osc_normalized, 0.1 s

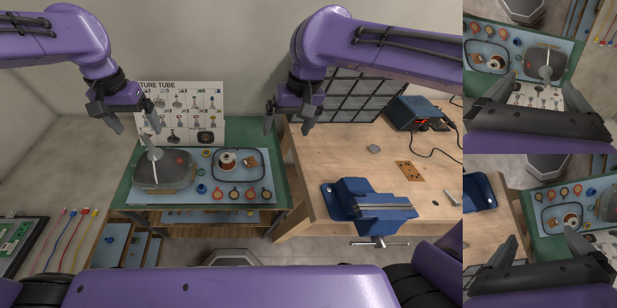R 433 -150 1081, 0 0 -100, 0 100 0, 94. L 443 245 1081, 0 0 -100, 0 100 0, 94. Base. Camera 122 -1 1402, 59 -1 -81, -1 -100 0

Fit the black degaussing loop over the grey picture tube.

[0.036, 0.001, -0.075, 0.000, -0.001, 0.007, -0.20, 0.002, -0.090, -0.050, -0.001, -0.001, 0.007, -0.20, 0.000, 0.000, 0.000]
